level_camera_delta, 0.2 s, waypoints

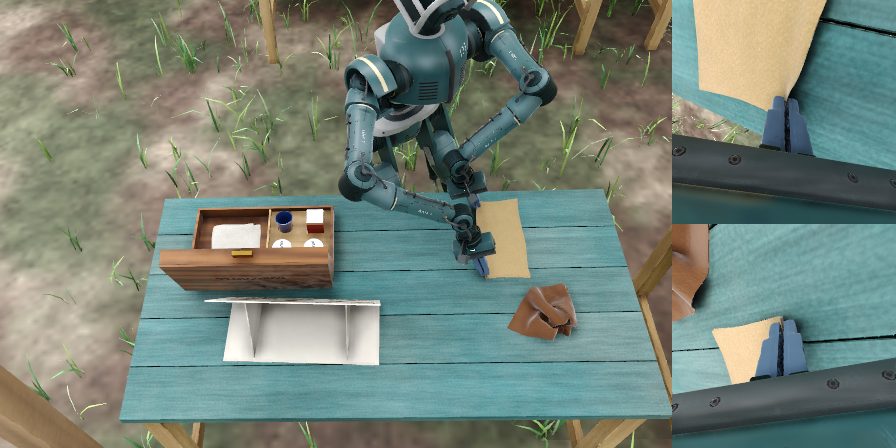R 360 1537 913, 39 88 -28, -91 42 3, 3. L 367 1536 1154, 40 92 -1, -92 40 3, 2. Base. Camera 1558, -4 82 58, 100 4 0

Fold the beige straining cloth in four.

R490499500500500514527 L490500500501501514528 B500500500
